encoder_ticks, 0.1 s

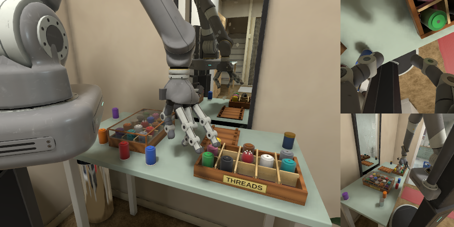R joints -71 30 -51 138 30 37 46, 373 125 119, -3 -7 -100, 38 -92 5, 46, tips 0 -36 176, 30 124 157, 0 33 178, -30 122 159. Torso joints 787. Base. Camera 222 -392 375, 23 92 -32, 97 -24 -1
1239,2384,1467,3620,2389,2468,2572,46,0,-36,176,30,124,157,0,33,178,-30,122,159,787,0,0,2048

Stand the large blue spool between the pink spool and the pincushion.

1159,2366,1475,3656,2392,2459,2625,46,0,-35,176,30,123,157,0,32,178,-30,125,156,787,0,0,2048
